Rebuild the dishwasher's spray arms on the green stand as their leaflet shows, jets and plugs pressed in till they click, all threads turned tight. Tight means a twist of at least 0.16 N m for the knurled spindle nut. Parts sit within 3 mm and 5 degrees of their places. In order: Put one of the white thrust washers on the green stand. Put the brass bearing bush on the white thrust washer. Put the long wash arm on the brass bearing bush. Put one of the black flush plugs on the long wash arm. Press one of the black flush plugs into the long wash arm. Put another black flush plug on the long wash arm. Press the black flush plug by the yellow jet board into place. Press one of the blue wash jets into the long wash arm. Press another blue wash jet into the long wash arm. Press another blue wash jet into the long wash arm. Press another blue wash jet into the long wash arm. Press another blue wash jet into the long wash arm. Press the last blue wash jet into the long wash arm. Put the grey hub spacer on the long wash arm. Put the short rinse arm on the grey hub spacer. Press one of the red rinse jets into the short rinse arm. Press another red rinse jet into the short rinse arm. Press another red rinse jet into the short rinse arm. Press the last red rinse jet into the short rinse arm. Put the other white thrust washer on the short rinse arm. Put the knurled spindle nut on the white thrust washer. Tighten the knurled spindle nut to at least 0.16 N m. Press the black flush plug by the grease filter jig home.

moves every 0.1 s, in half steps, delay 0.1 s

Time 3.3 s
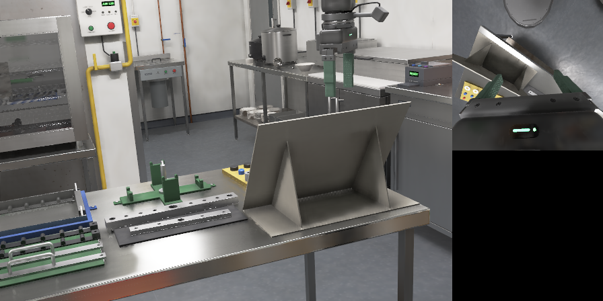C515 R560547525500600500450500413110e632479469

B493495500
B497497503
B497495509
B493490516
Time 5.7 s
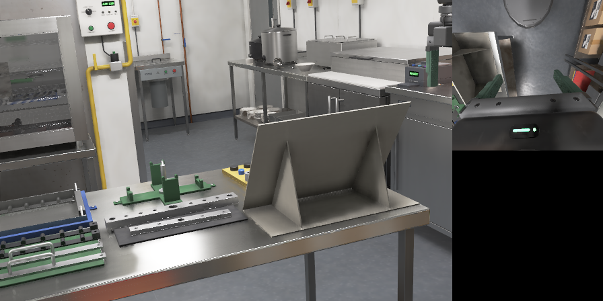C515 R613547506500600500541500409110e700479533

B474457564
B475460559
B477464553
B480469546
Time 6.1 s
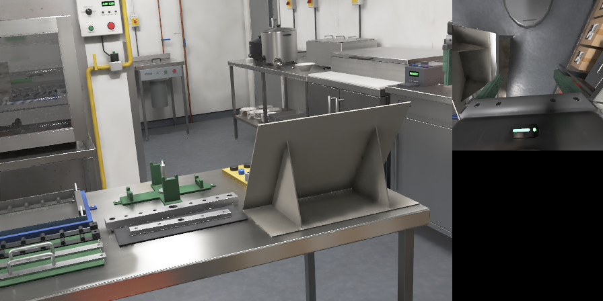C515 R624547508500600500558500419110e704479552

B483474540
B486478533
B489483526
B492488518
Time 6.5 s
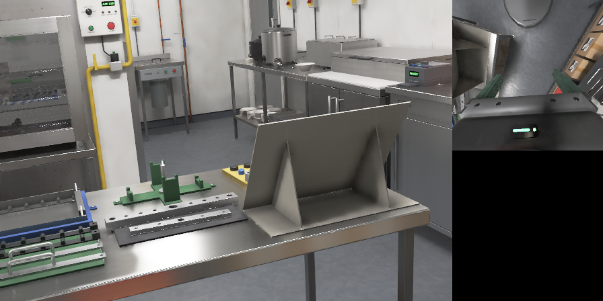C515 R630547511500600500568500427110e705479564

B495493510
B498497504
B496496503
B491491507
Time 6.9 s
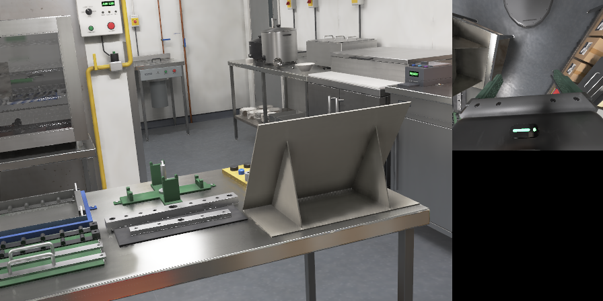C515 R632547512500600500571500429110e705479568

B486485512
B481480517
B476475521
B471470525
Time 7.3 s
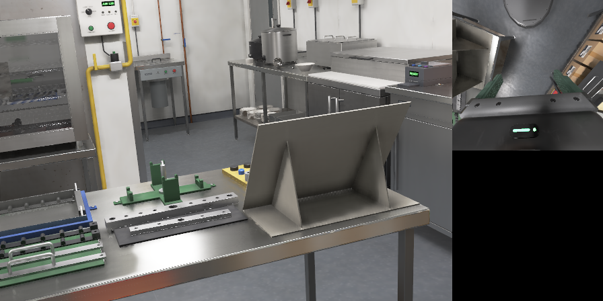C515 R634547517500600500573500432110e705479576

B468465529
B464461532
B461458535
B458455538
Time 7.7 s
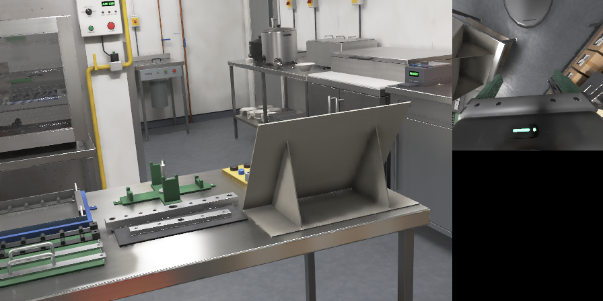C515 R640547530500600500579500439110e705479595

B457452540
B455450541
B453448542
B453448543
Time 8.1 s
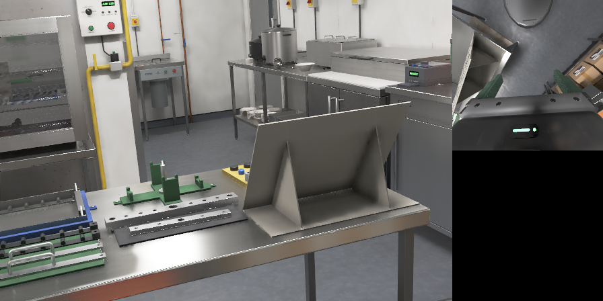C515 R645547549500600500586500449110e701479622

B453448543
B453448542
B454449541
B456452540
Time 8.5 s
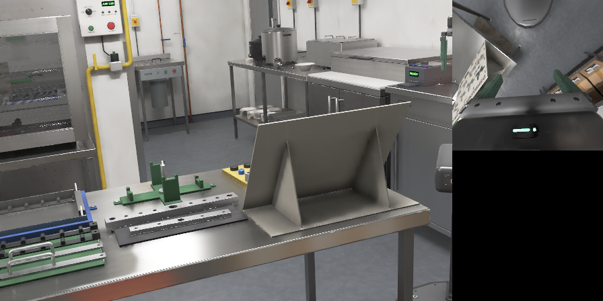C515 R647547571500600500592500460110e694479650

B458454538
B461457536
B464460533
B467464530
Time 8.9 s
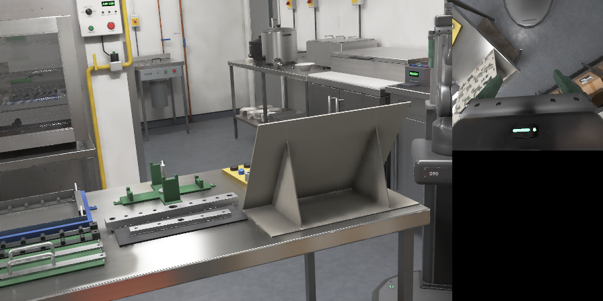C515 R647547591500600500596500472110e684479675

B470469526
B475474522
B480479518
B485484514
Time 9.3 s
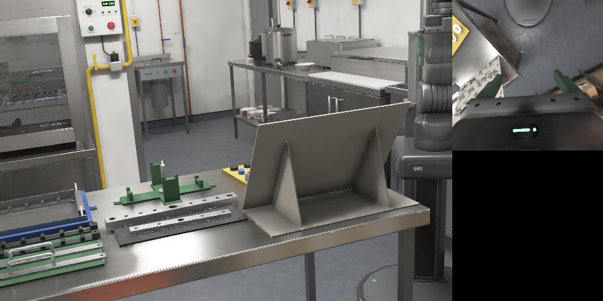C515 R646547604500600500598500480110e676479691

B489489509
B494494505
B497497502
B496495504
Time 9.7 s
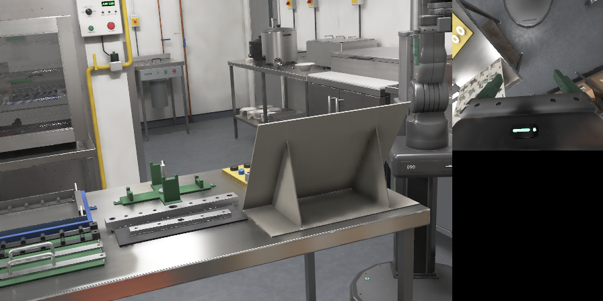C515 R645547609500600500598500483110e672479697

B491490509
B486484513
B482478517
B478473522
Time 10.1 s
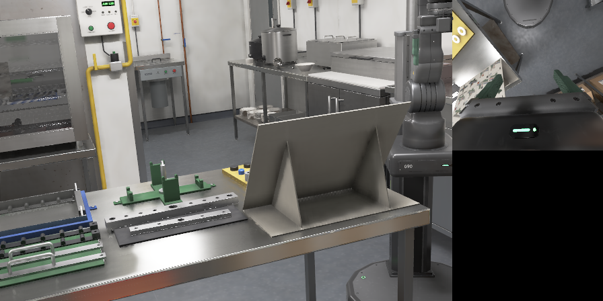C515 R644547612500600500599500485110e669479701

B474469526
B470465529
B467461532
B465457535
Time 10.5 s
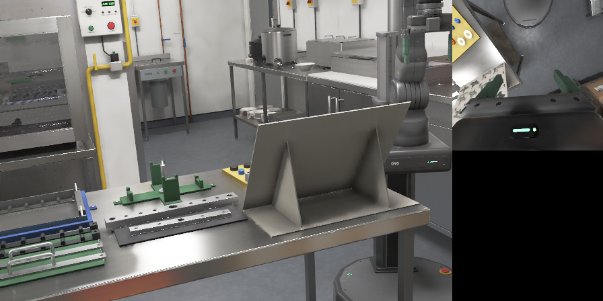C515 R641547623500600500600500493110e659479714

B462454537
B460451540
B458449542
B457447543
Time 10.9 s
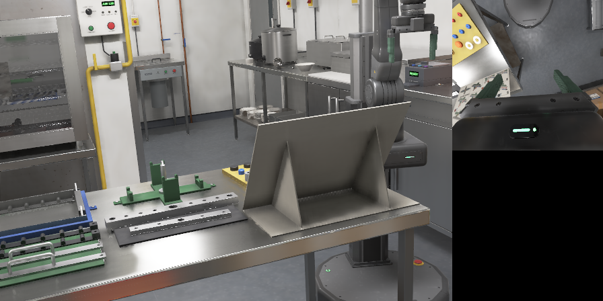C515 R634547640500600500600500504110e642479731

B456446544
B456445545
B455445545
B456445544
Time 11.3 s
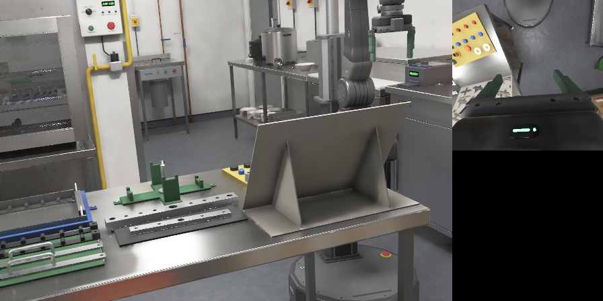C515 R624547658500600500598500518110e620479749

B457446543
B458448542
B459451540
B461453538
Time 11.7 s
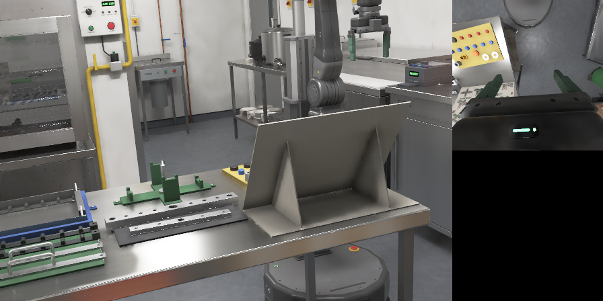C515 R612547674500600500595500531110e595479764

B464456536
B467460533
B470464530
B473468527
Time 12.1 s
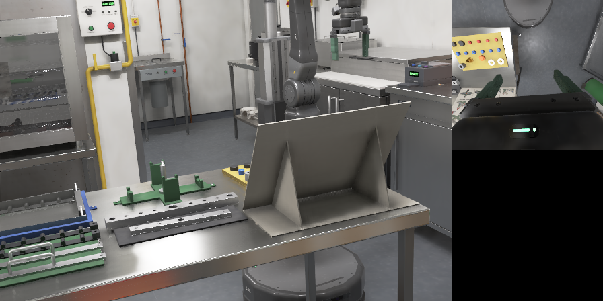C515 R600547686500600500591500541110e573479774

B477472523
B481477518
B485483514
B489488510
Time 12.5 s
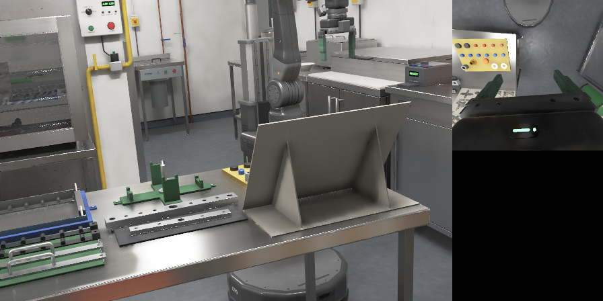C515 R592547693500600500588500548110e559479779

B494493506
B498497502
B500495500
B500488500
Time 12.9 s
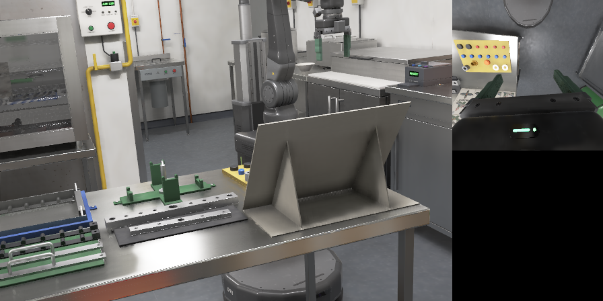C515 R589547695500600500587500550110e554479780

B499479500
B498471500
B497464500
B497458500
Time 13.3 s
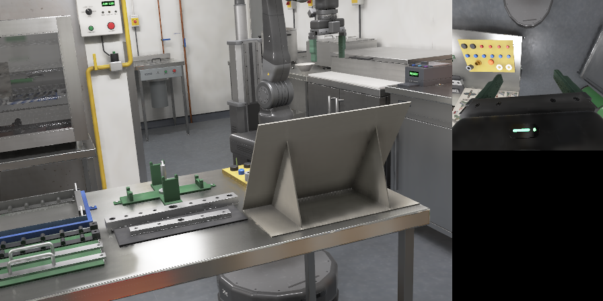C515 R582547691500600500587500550110e547479776

B497453500
B497447500
B496442500
B496438500
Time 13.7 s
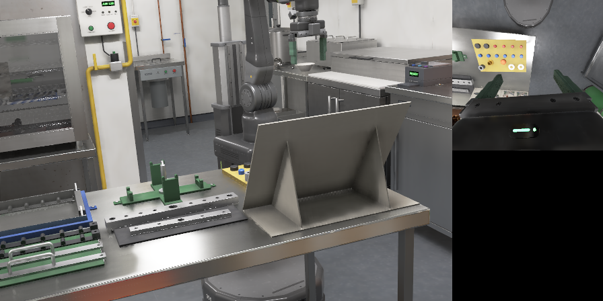C515 R564547682500600500587500550110e528479767

B496435500
B496433500
B495431500
B495430500
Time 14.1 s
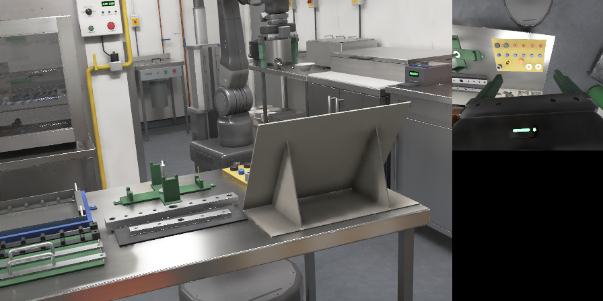C515 R538547669500600500587500550110e502479754

B496430500
B496431500
B496433500
B496436500
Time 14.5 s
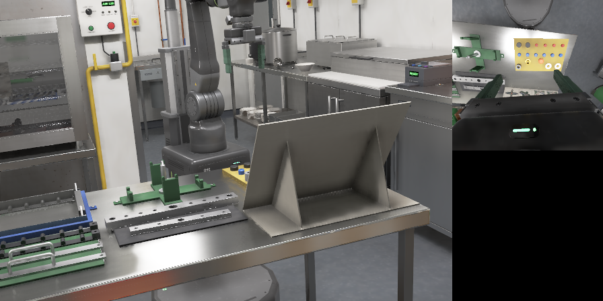C515 R509547656500600500587500550110e475479741

B496440500
B496444500
B496448500
B497453500
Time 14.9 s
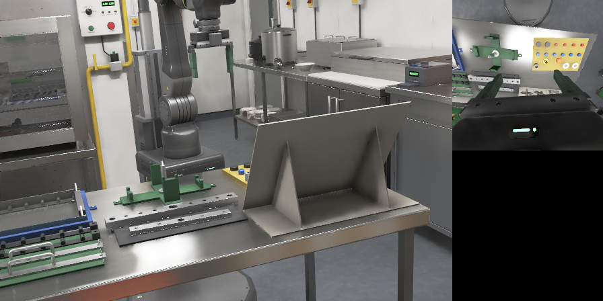C515 R485547644500600500587500550110e450479729

B498460500
B498467500
B498474500
B499481500
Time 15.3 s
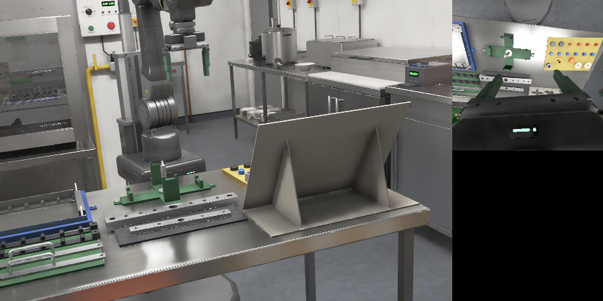C515 R468547636500600500587500550110e434479721

B499488500
hold
hold
hold
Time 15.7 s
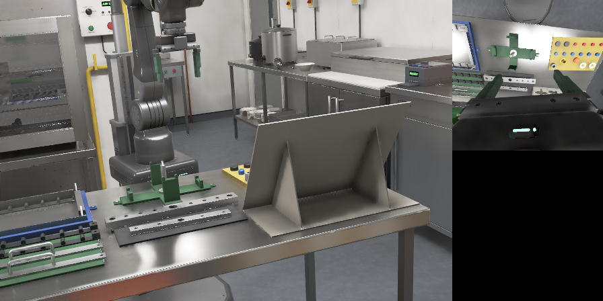C515 R463547633500600500587500550110e428479718

hold
hold
R511504506498500498500
R529510510493500495500
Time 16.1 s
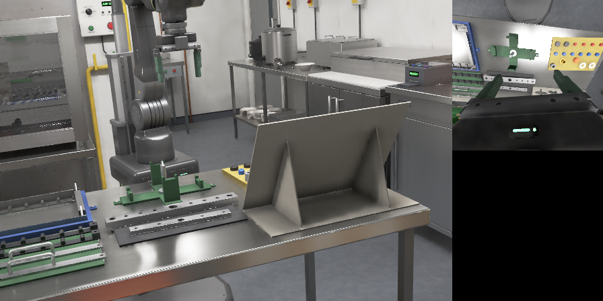C515 R464547634500600500587500550110e429479719

R549516519486500493500
R564522524484500491500
R575526527481500488500
R582528530479500486500
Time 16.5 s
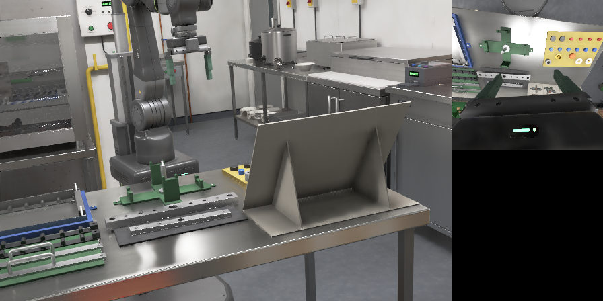C515 R474551637505600491587500549110e427479722

R584528532477500486500
R586528529477500486500
R586528529477500486500
R586528529479500486500
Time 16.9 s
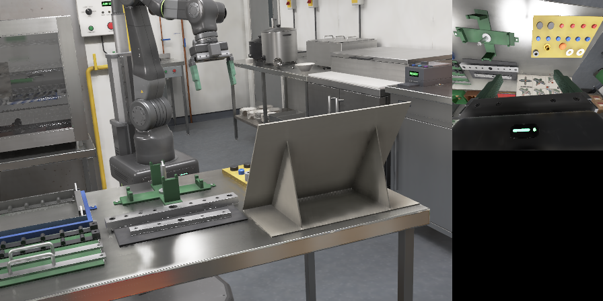C515 R492557644514596475587500549110e424479724

R586528529479498486500
R584528530477498486500
R579526529479500486500
R571522526481500488500
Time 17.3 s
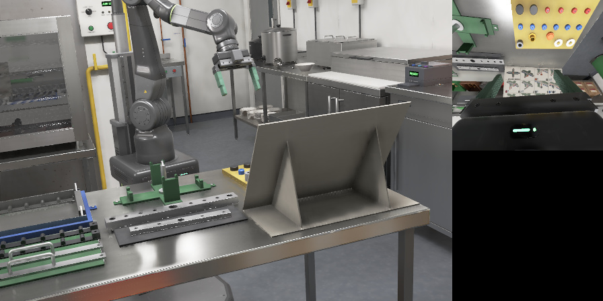C515 R511564650522588459587501550110e427479723

R553518520486500491500
R535512511493498493500
R515504505495498497500
R504500501
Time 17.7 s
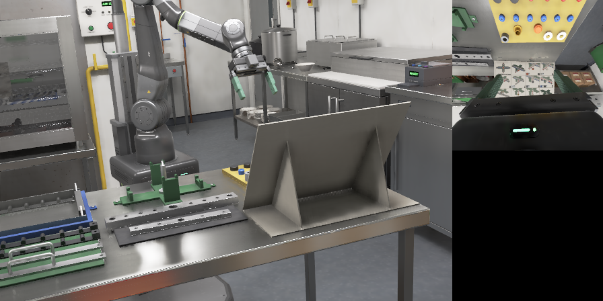C515 R523568655528582450587500549110e434479721

hold
hold
hold
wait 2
R496498499
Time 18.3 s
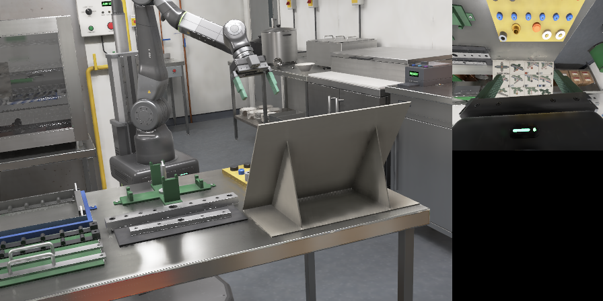C515 R524568655529581449587500550110e434479721

hold
hold
hold
R500486500
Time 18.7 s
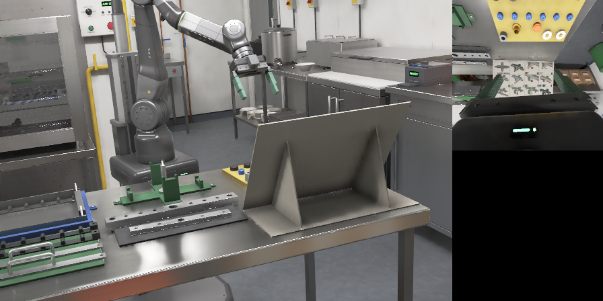C515 R524568655529581449587500550110e434479721

R500476500
R506486499
R513502495
R521520494503494504500
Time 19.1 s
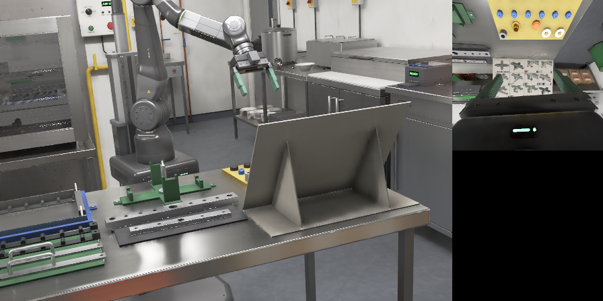C515 R525565655529581449587500550110e433479721

R524530495504488509500
R520530498506480517500
R514526499508476521500
R512524500511474522500
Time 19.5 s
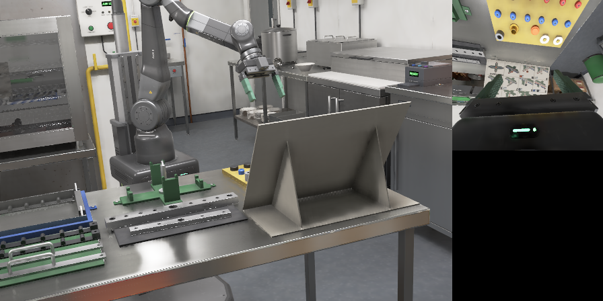C515 R530571654526586456580506560110e441480719

R512526500509472523460
R514528499509472523460
R514530499509472523460
R516532499509472523500
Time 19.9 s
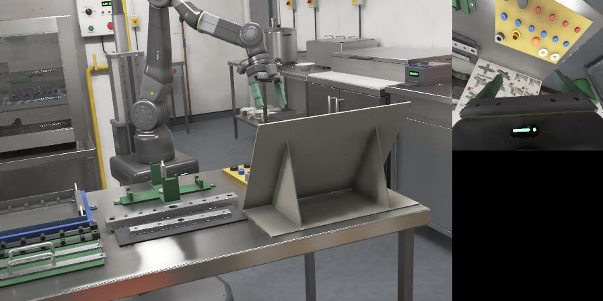C515 R533577654519592467564514576106e449482715

R516534499509474523460
R518536496509474523477
R518538496509472523500
R520540496509472523500
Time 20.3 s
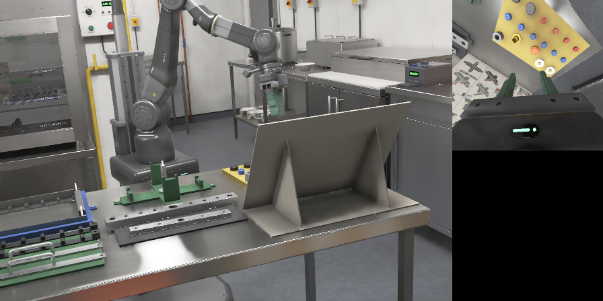C515 R537585653508597476543519588051e461485711

R520540496509472523500
R518538496509474523500
R516536497509474523500
R514534497509472523500
